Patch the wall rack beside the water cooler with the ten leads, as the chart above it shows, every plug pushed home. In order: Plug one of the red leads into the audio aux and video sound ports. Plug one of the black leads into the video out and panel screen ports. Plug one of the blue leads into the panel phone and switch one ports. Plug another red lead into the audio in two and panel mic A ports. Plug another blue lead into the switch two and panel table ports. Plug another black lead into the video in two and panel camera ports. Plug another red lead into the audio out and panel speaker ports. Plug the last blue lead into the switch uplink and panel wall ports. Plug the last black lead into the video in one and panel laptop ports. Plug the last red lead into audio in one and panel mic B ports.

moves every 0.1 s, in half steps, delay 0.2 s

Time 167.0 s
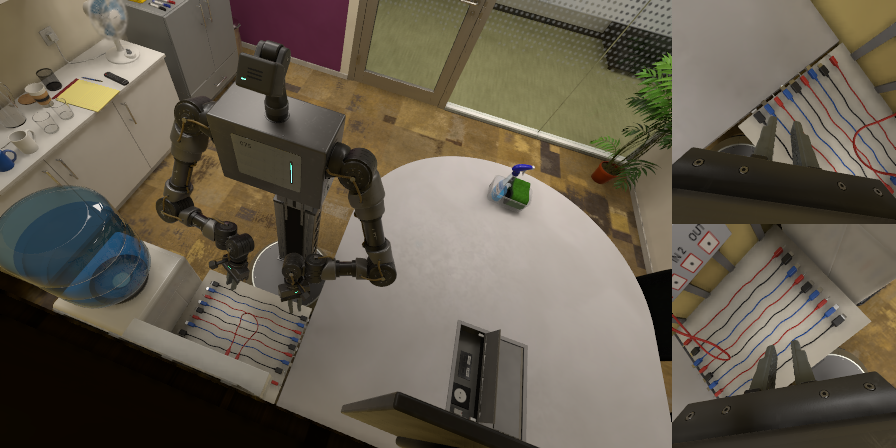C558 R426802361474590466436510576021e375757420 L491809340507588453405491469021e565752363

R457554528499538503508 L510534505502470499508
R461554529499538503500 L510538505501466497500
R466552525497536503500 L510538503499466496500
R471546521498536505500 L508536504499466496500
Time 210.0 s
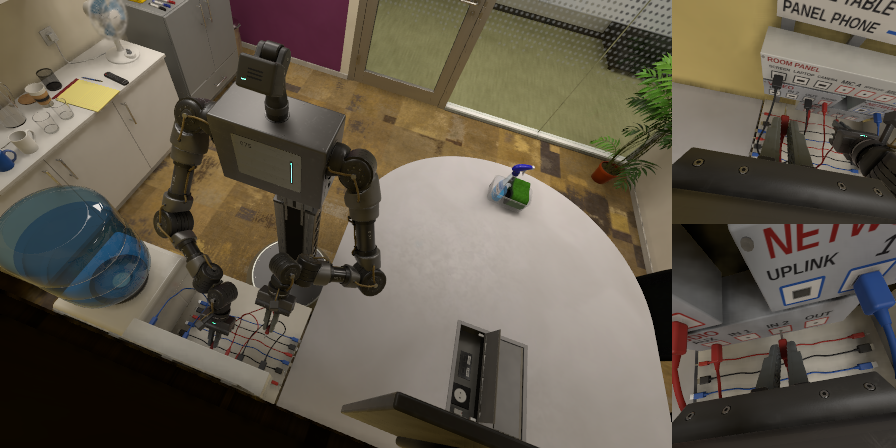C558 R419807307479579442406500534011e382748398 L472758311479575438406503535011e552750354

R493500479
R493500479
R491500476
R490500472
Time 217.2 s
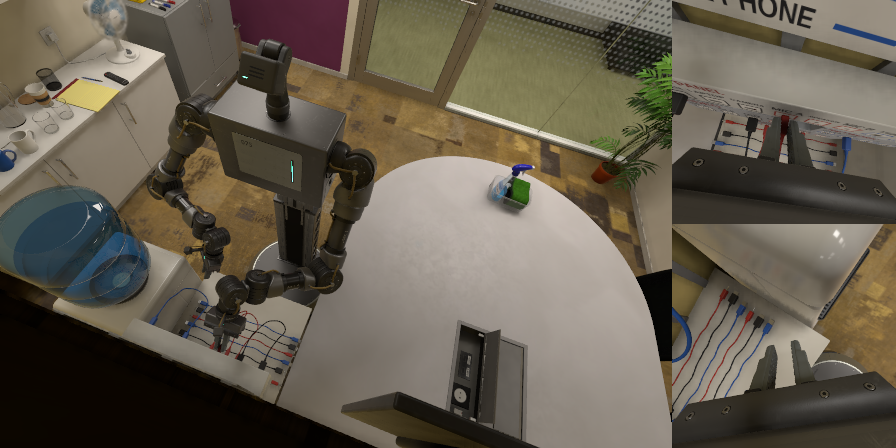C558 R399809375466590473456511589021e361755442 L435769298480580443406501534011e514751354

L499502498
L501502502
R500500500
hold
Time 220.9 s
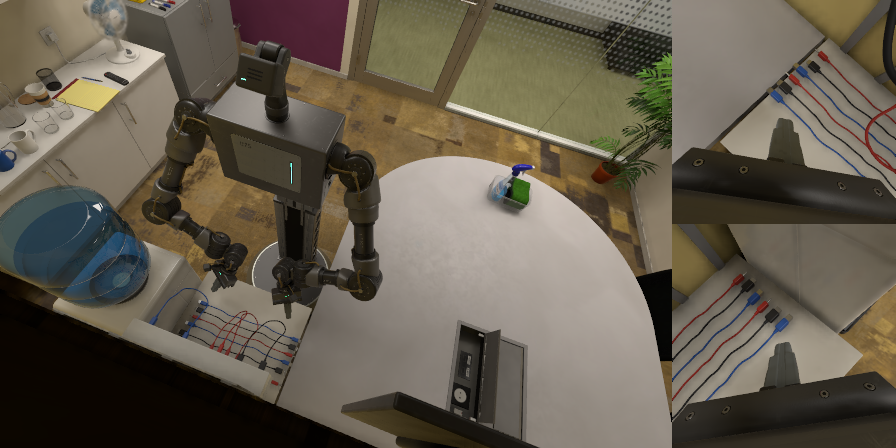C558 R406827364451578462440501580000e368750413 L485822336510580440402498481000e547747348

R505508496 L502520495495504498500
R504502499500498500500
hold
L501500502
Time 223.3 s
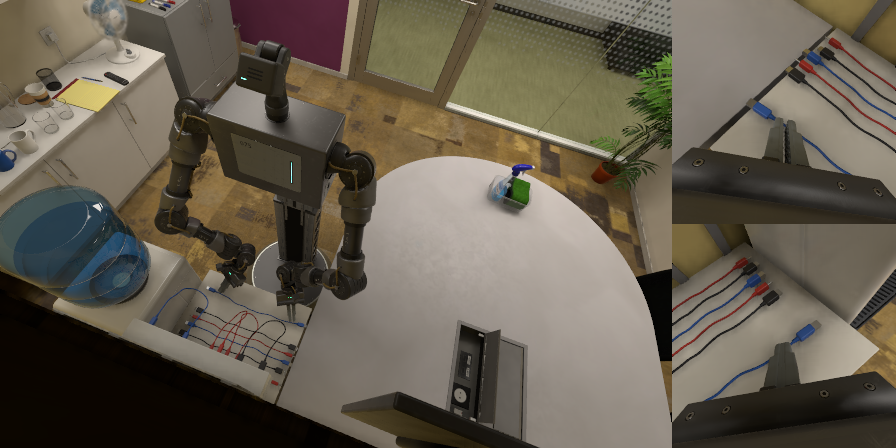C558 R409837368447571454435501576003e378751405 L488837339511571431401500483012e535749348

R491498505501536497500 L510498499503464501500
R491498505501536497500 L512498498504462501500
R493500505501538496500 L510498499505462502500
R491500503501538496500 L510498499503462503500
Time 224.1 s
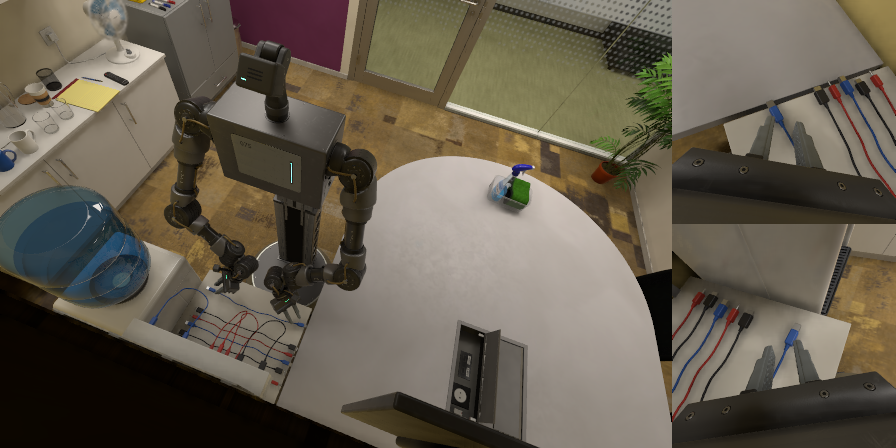C558 R406834369436575486479500598027e384759416 L492834338541575449422500438027e537757361

R491498505501536497500 L510498499501462504500
R491498505499532498500 L511498500503466501500
R493498505499530496500 L508498499503470501500
R495498504499526496500 L506500500501476502500
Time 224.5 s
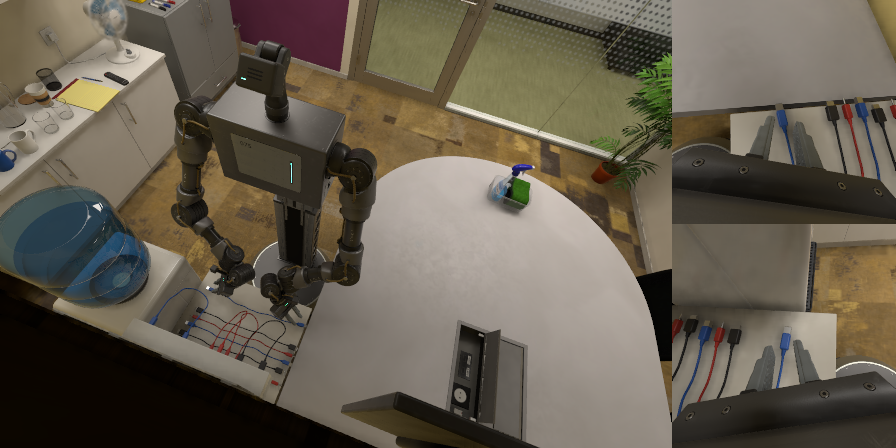C558 R404834370437577504506500600027e389761418 L494834337551577463441500419027e535760366

R495500504499520498500 L504500501501482502500
R496500501500512500500 L504500501501488502500
R500500500500506500500 L502498499
hold
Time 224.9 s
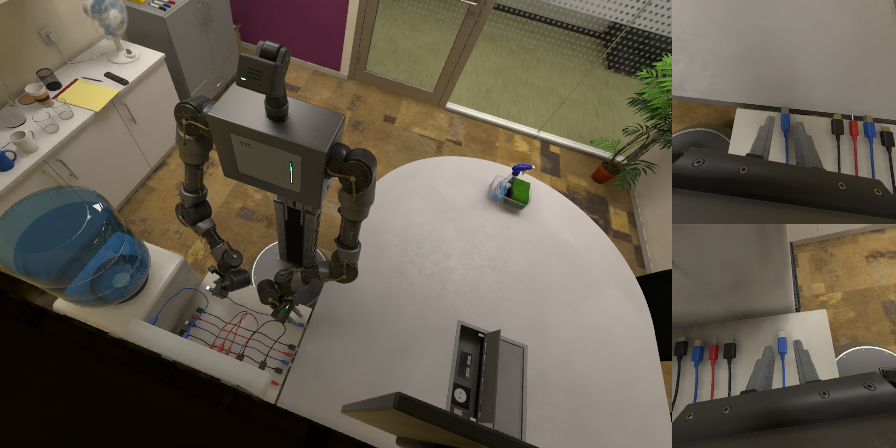C558 R402833371440579516525500597027e391762419 L495833338556579474457501410027e533761369

hold
L500500500
R498500501 L500502500500498500500
R496504499500504500500 L501506497500492500500
R493510498500510500500 L504510494498486501500
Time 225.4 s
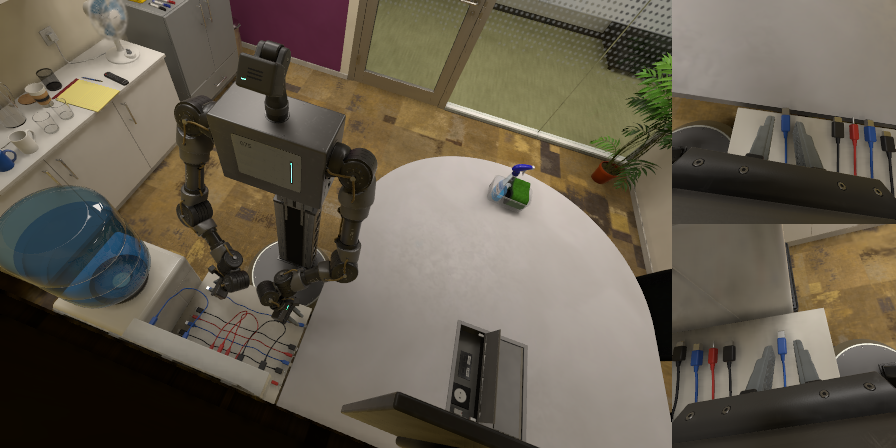C558 R402833371441579517528500596027e392762419 L495833337556579475459500409027e533761369

R491514499500512500500 L506512492498482501500
R489514500500514500500 L506516492500480500500
R491518499500512500500 L504518494500484500500
R494522500500508500500 L505520496500488500500
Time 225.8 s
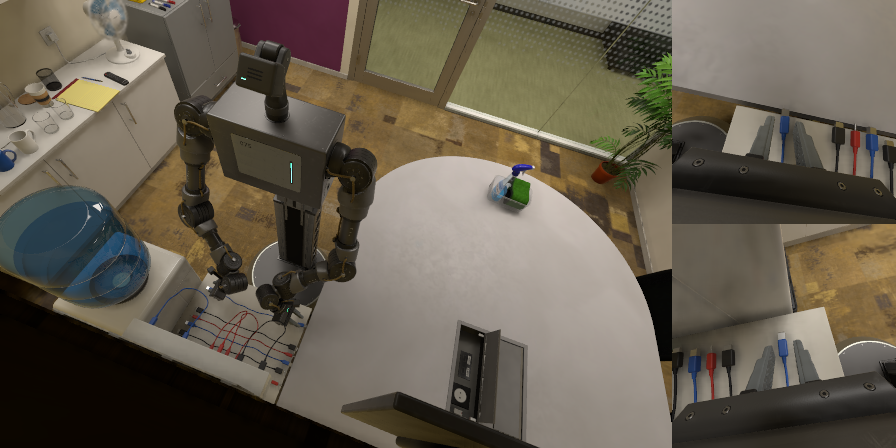C558 R401835371442579521533500594027e394762418 L496835336558579480467500405027e531762370

R498522501 L501522497
R500522500 L500522500500498500500
L501514502
R501506502 L500506500
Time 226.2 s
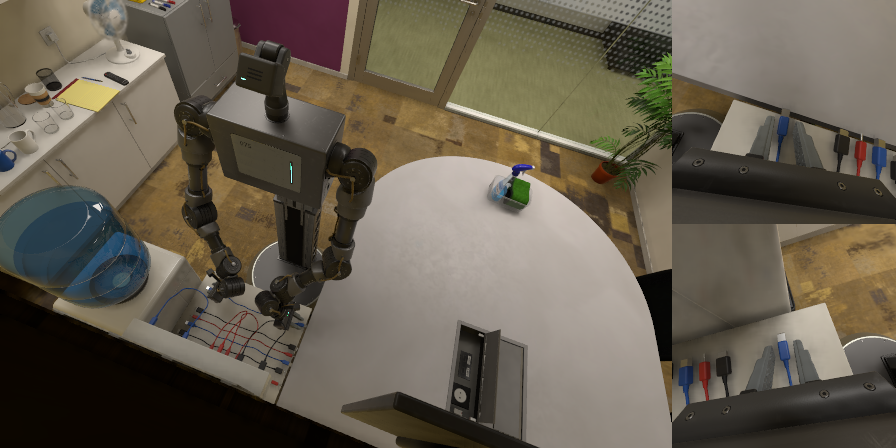C558 R399839371443579524539500592027e397762418 L497839335560579486476500403027e526762372

hold
R500500500
R500498500500500500473 L500498500500500500473
hold
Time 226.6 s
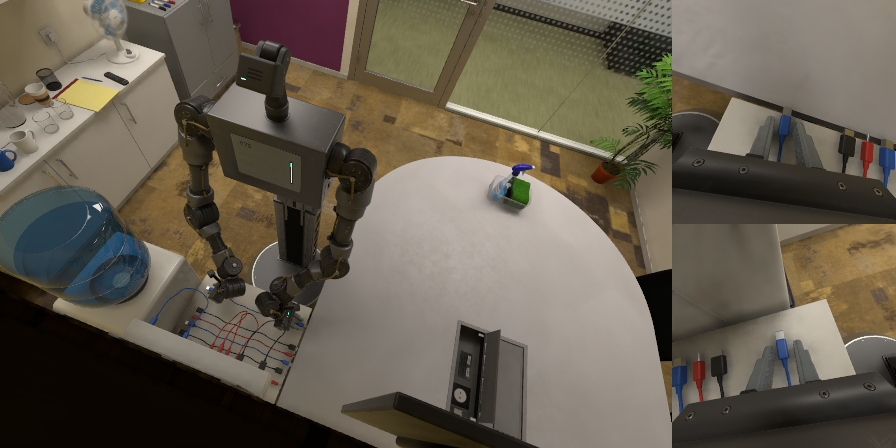C558 R400841371443579524539500592027e398762417 L497841335560579486476500403027e525762373

R500500500
L500500500
hold
hold
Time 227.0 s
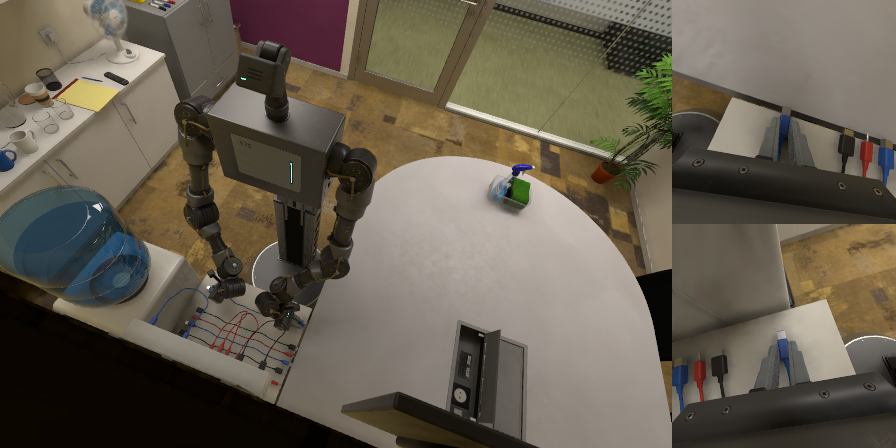C558 R400841371443578524539500592013e398762417 L497841335560579486477500403013e525762373

hold
R503488501499496496500 L498488501499508503500
R504476501495490493500 L497476503500516506500
R505466502495486491500 L496466508501522508500
R508462504497484491500 L494462508501524508500
R509460501499480490500 L494460508498528507500
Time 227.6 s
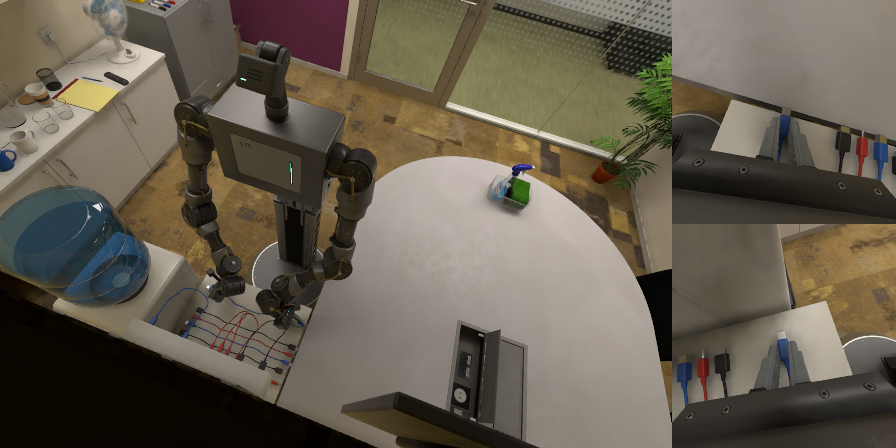C558 R400839371444580521536500593013e395762419 L497839335557580482471499404013e529762372

R508458499497476491500 L492458507499530509500
R508456499495470491500e456496526 L487458507501532508500e550488484
R508458499495466491500 L484458508501532508500
R508458499497464491500 L483458510501534508500
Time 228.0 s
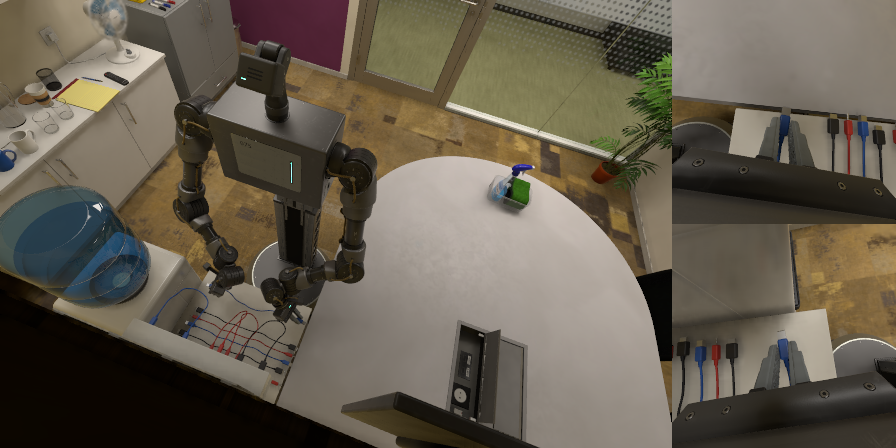C558 R402830371448585511522501598013e386762424 L495830337547583471452496412013e540760368

R509458497497462491500 L482456509503536508500
R509458497497462491500 L481458507503534508500
R509458497497462492500 L481458507503534509500
R510458499499464492500 L482458509503534509500
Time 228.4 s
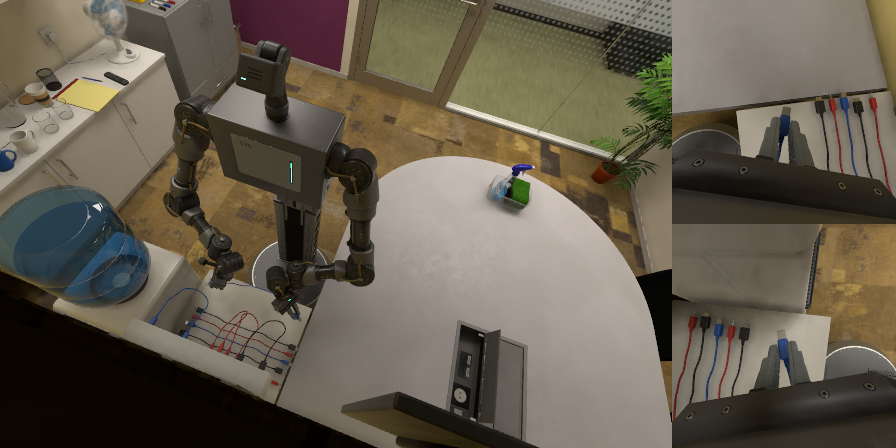C558 R404821371453588495496503600013e377760429 L492821339534586462432494427013e548758365

R510458499499464490500 L482458509503536509500
R508458499499464490500 L482460509503534508500
R508458497499462490500 L481458507505534507500
R508456497499462492500 L479454507502534506500
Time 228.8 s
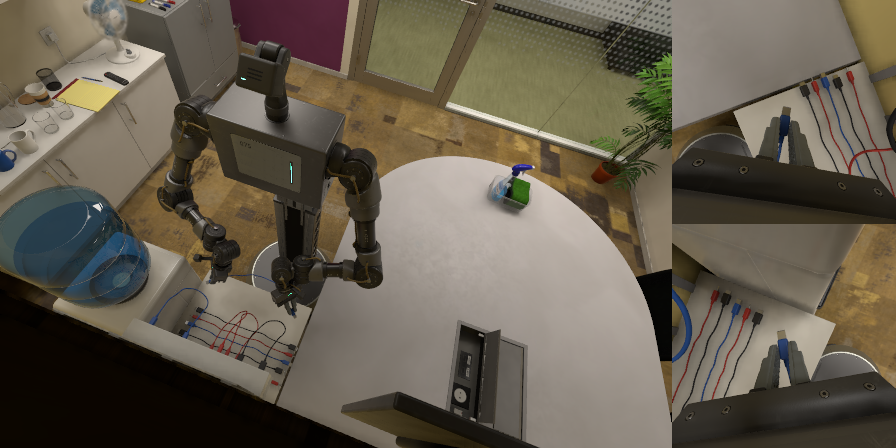C558 R406812370462591482469506595013e371759434 L488812341517589457417490446013e555755362

R507450495500462494500 L477450508500536506500
R506444494499462498500 L470444506498536505500
R506438492500462500500 L467440508496536506500
R502432493497462503500 L462432507491534505500
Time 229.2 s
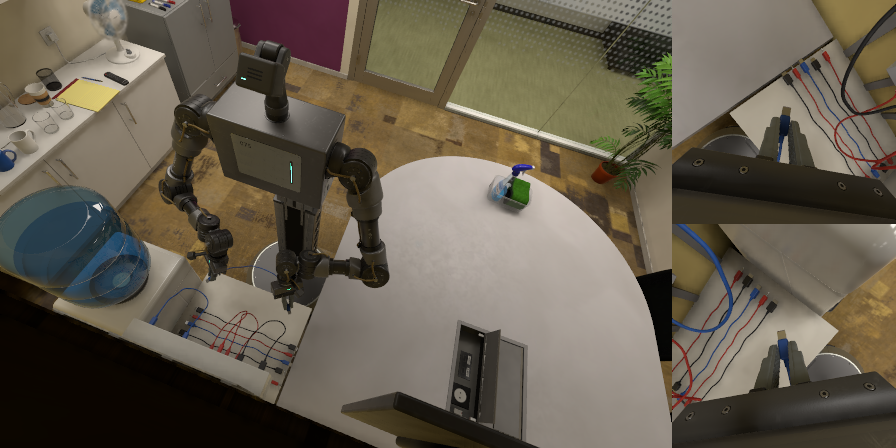C558 R408803370474593473445509583013e371760443 L483803342502590456406487468013e559754363

R499428492495462504500 L458428507489532504500
R496424489494462506500 L453424504487532505500
R495422485494464508500 L448420502485534505500
R489420470490466512500 L440420494484532503500
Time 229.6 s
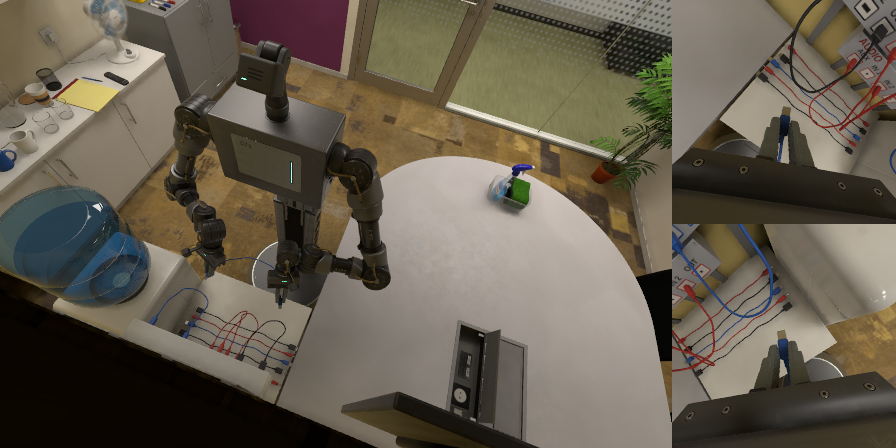C558 R408788368482592465424510564013e373761446 L476789344487587452402482493013e558752359

R484418448486470514500 L431420480483532500500
R474426427482476515500 L423428462482528496500
R468442411480482516500 L422440449480524492500
R466464404482488515500 L430452446481518490500
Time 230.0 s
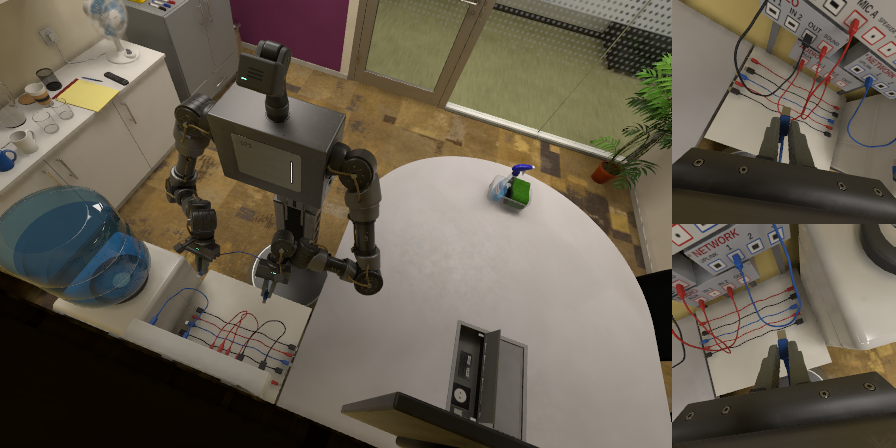C558 R406771362485588454410507543013e374761441 L463772342473581448404481519013e549751354

R468488410485492512500 L441460449486514490500
R473514425490496508500 L460472459491510493500
R478536440493500505500 L475482471
R483546451 L486490479497502499500
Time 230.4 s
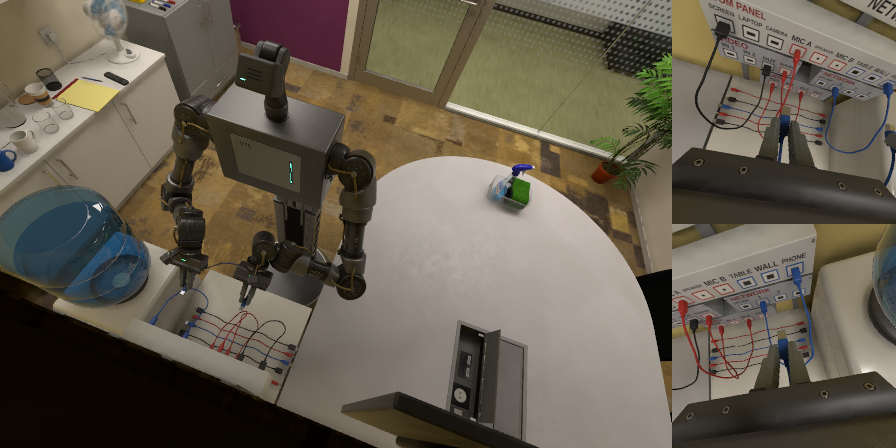C558 R399763343482580443405502533013e373759430 L448761332471576442407491535013e534750350

R485552459 L493496481499500498500
R487554462501502502500 L496498482
R487556464503502501500 L494498483
R487554464 L494496483499498498500
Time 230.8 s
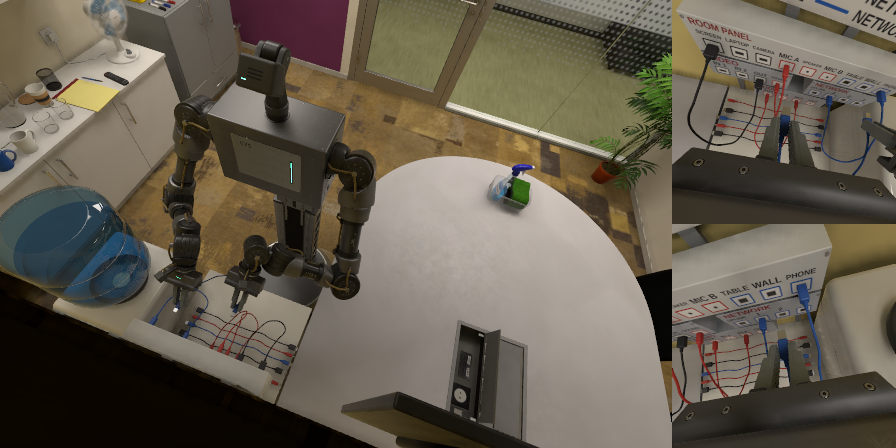C558 R395772332481578440405501532013e376760429 L445759326471576441407494537013e530750350

R490554465 L495496485
R489546470500502500500 L495496487
R492536477 L496498489502500499500
R495522487
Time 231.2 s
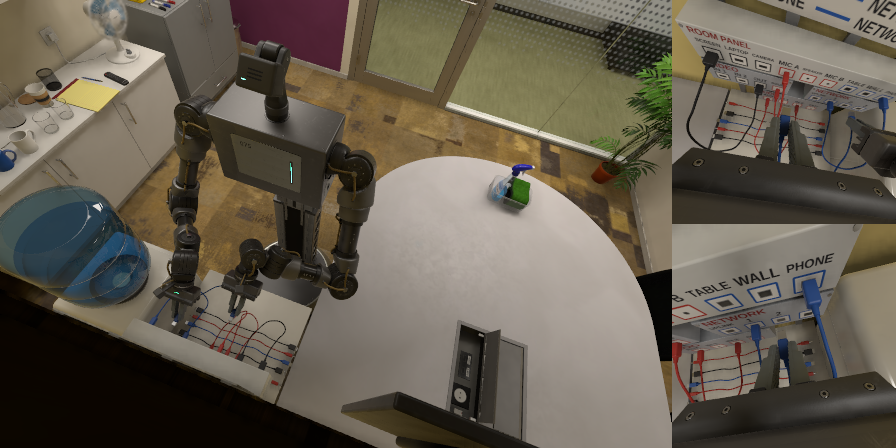C558 R393783323480579442406500533013e380761426 L443758323473576441407495536013e528750350

hold
hold
hold
hold
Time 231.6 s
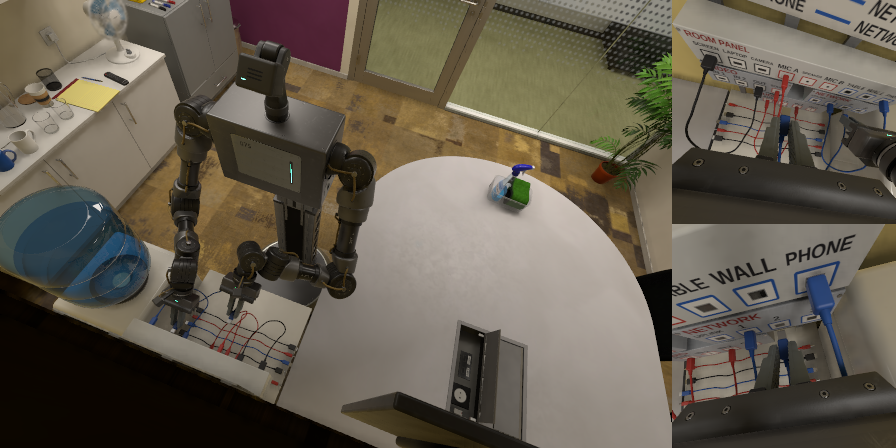C558 R391788320479579442406500534013e382761425 L443758321473577442407495536013e527750351

R499500496
R497500492
R497500491
R496498489 L500500500
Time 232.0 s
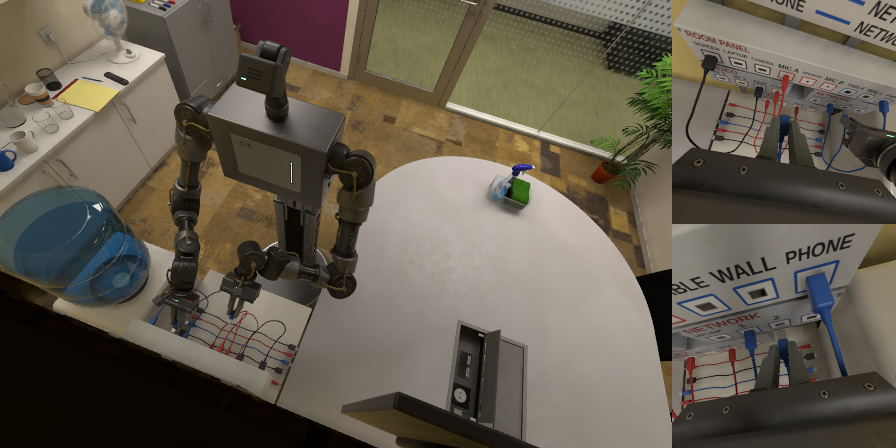C558 R391788320479579442406500534013e382761425 L443758321473576442407495536013e527750351

R495498487
R495500487
R497500486
R495500485
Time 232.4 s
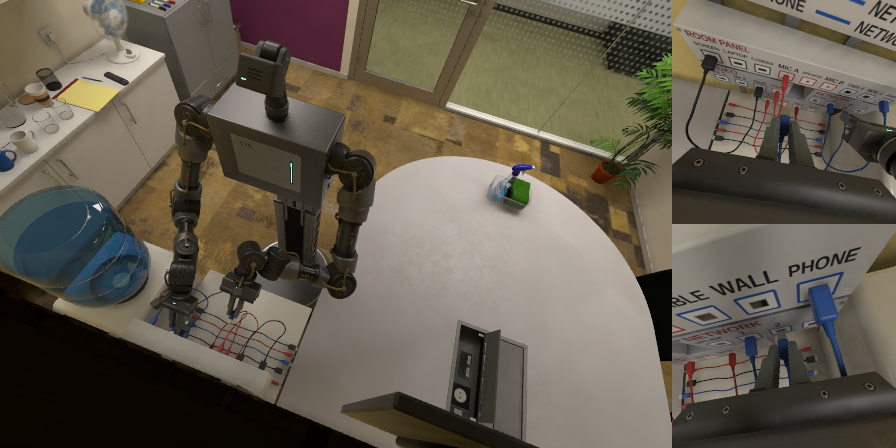C558 R390788318479579442406500534013e383761423 L443758321473577442407495536013e527750351

R493500481
R493500479
R491500476
R491500474496500501500
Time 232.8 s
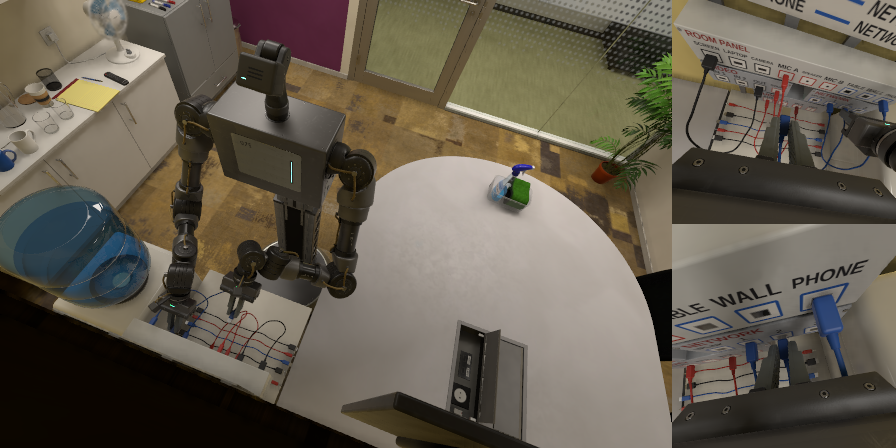C558 R390788316479579442406500534013e385761421 L443758322473576441407495536013e527750351

R493500479
hold
R495500487
R498500494
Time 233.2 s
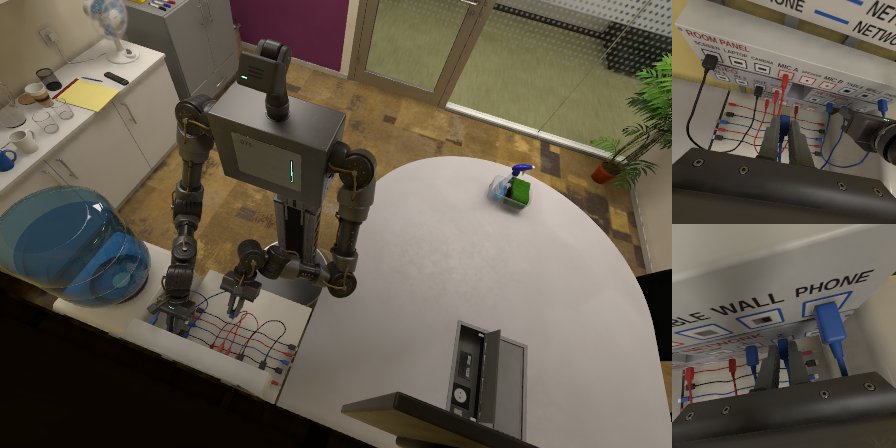C558 R389788315479580443406500534013e386760420 L443758322473576441407495536013e527750351

R499500498
R501500502
R501500502
hold
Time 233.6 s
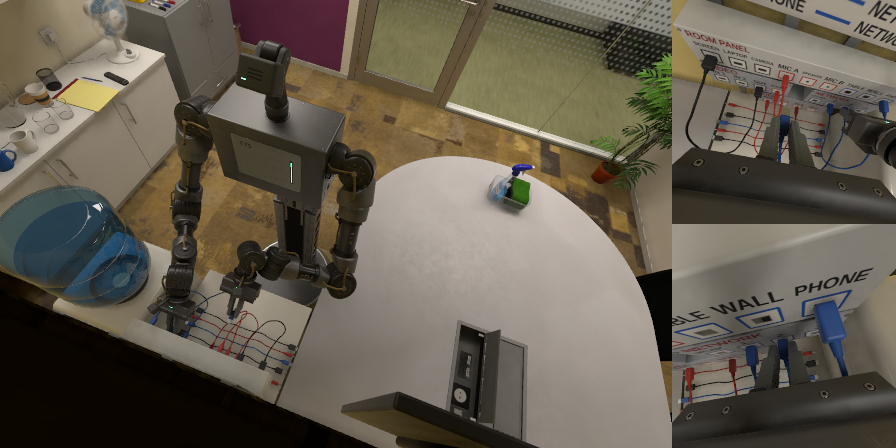C558 R389788315479579442406500534013e384760421 L443758321473577442407495536013e527750351

R501500502
hold
hold
R501500502500500500510
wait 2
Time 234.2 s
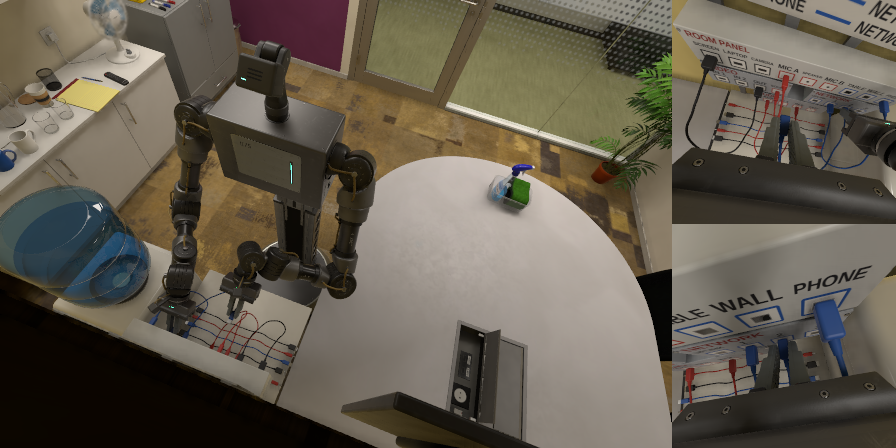C558 R389788315479578441406500534013e384760421 L443758321473577442407495536013e527750351

hold
R503492508
R507478519
R511462530
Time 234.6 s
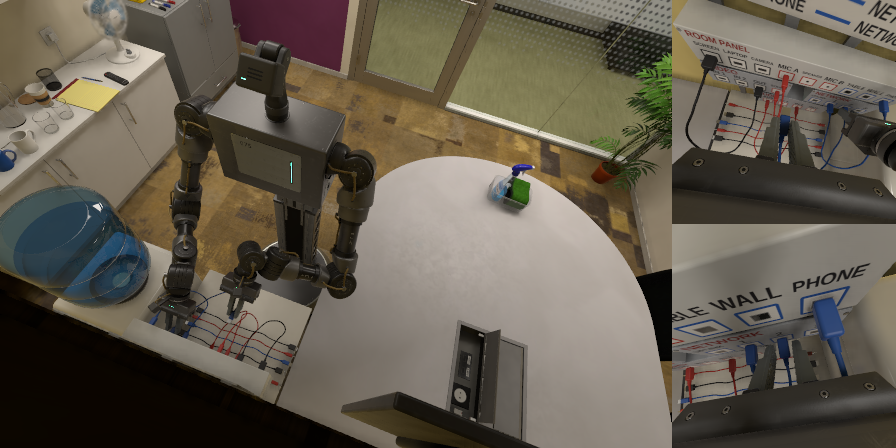C558 R389788315479578441406500534023e384761421 L443758321473576442407495536013e527750351

R516448539
R519436546501502502500
R519424555
R521424565500504500500
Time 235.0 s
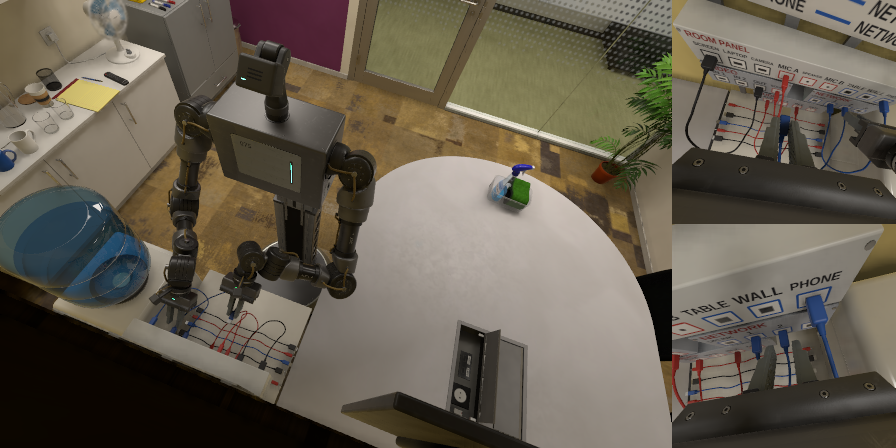C558 R392781321479578441406500534023e381760424 L443758321473577442407495536013e527750351

R527432575501506496500
R531456587500508489500 L487500505
R534486596501512480500 L466500512502502499500
R534516601502516476500 L440500521506504500500
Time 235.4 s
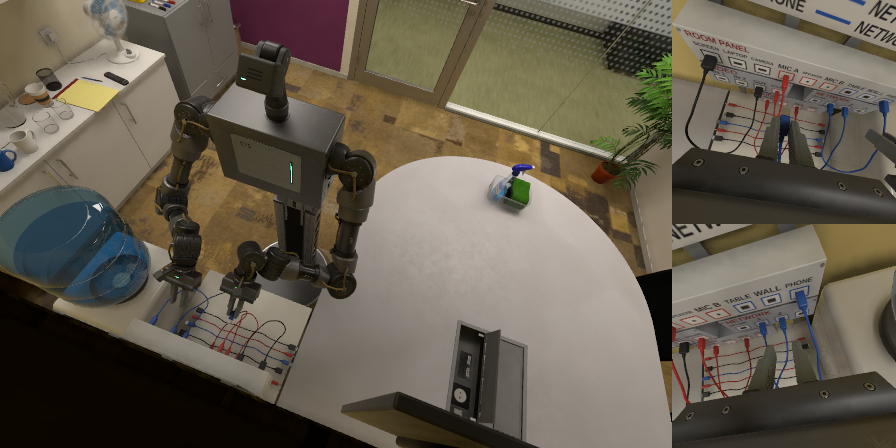C558 R396766334477578442407500536023e370756424 L443758321473577442407495536013e527750351

R531538597501516472500 L416500528508506499500
R523556589501520474500 L401500531510506499500
R516572581505524479500 L393500534510508499500
R504586564510528486500e471488549 L400510519
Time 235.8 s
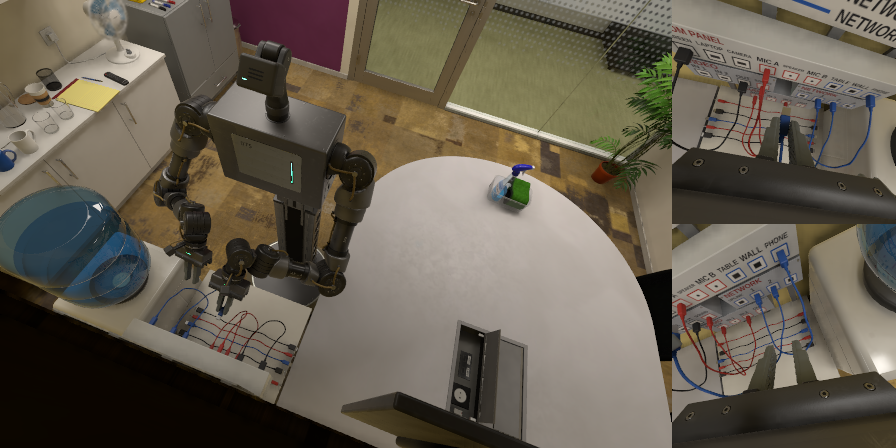C558 R403767354485581444412515545023e366757437 L432758325472579445408494538013e516750353

R494598549514530493500e475486526 L414524490501500497500
R484598531517532500500e489494506 L438534463496494495500
R481598524518532502500 L459540445492492496500
R481592519518530502500 L477536442490492497500
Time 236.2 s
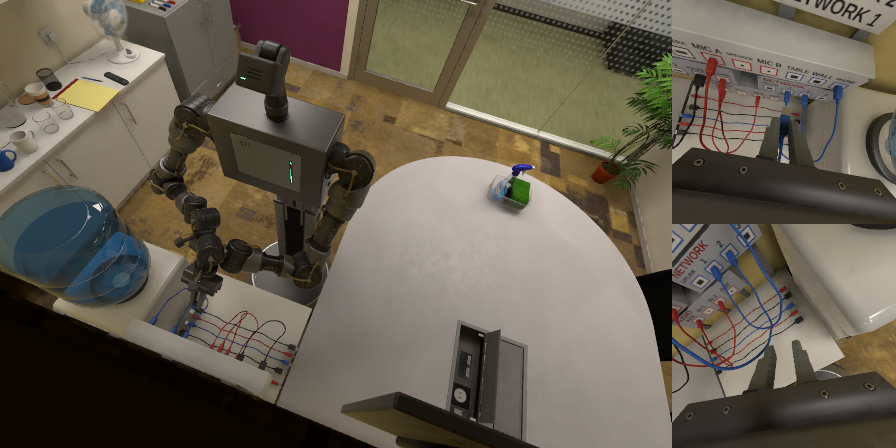C558 R404784368483586451425521563023e361755448 L411761328472582449409494540013e497747357

R483580519515526501500 L487530452490492497500
R487564517513522500500 L492518471
R489546512508516499500 L498506488497498499500
R494530508506510500500
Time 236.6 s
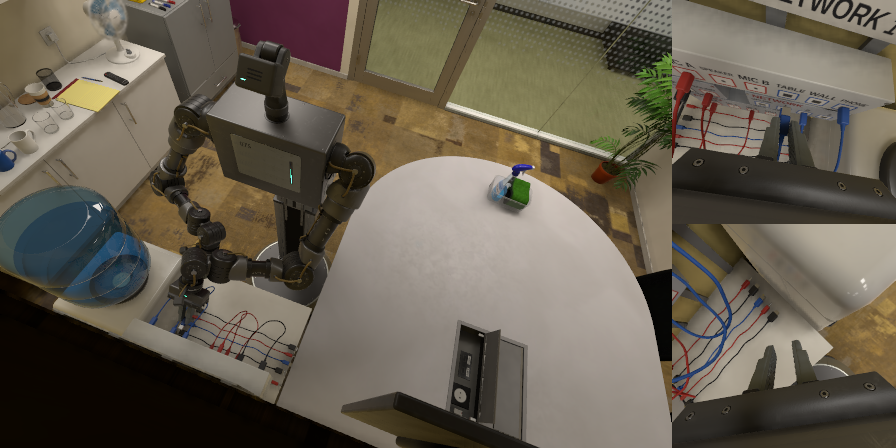C558 R400803372473590467440511579023e362756448 L404768317478579443406499535013e491741354

R497512503 L502500499
hold
hold
L500500500
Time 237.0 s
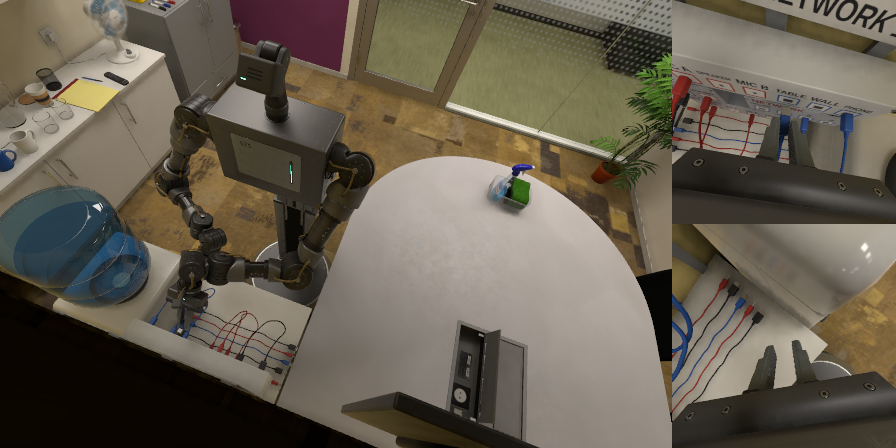C558 R398810374470592474447507584023e365758449 L404769316479579442406500534013e491741354

hold
L499502496
L497502492
L497500491
L496500489
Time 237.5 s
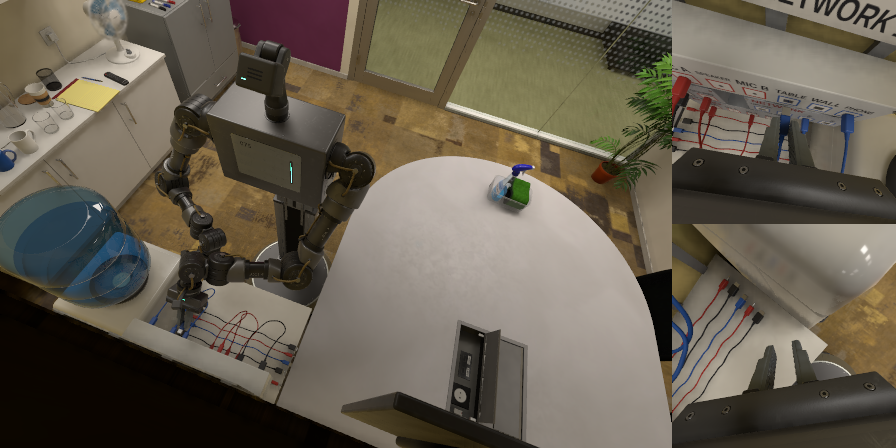C558 R398810374470592474447507584023e365758449 L403770315479579442406500534013e491741354

L495500487
L495500487
L495498485
L494500483
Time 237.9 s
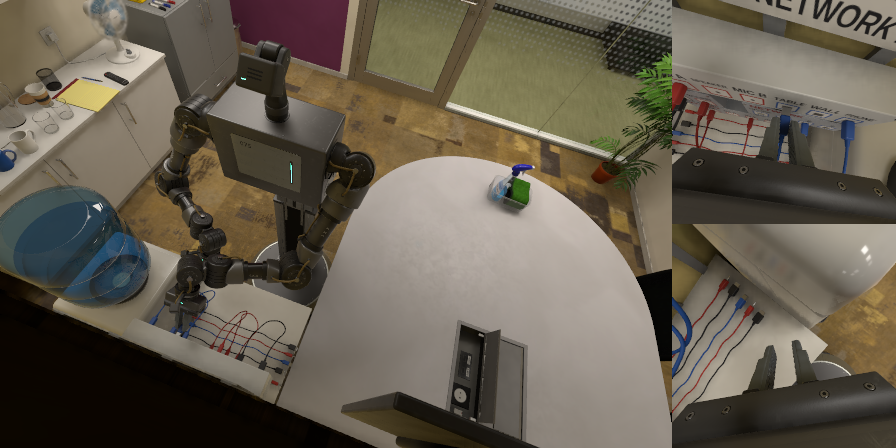C558 R398810374470592474447507584023e365758449 L402769313479579442406500534013e490740354

L493500479
L493500479
R499502498 L491500476
L491502474
